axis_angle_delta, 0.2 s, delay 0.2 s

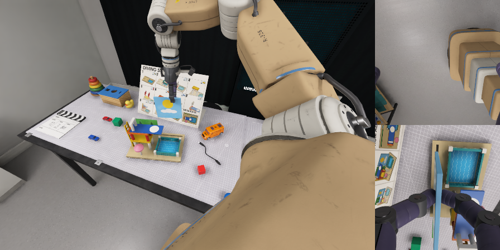R 450 -421 1017, 0 0 -100, -57 82 0, 0, tips 0 -8 145, 0 8 145. L 403 356 1136, 0 0 -100, 0 -100 0, 126, tips 0 75 146, 0 -74 147. Base. Head -50 45. Camera 73 -63 1375, 45 -54 -71, -77 -64 0

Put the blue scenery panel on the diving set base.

right position: 0.2 -0.1 -7.4; rotation: 0.95 -0.01 -0.30 1.6; thumb: 0.0 2.9 -2.0; index: 0.0 -4.3 -3.4
left position: 0.2 0.0 -0.1
base: 0.0 0.0 0.0
head: 0.2 0.0
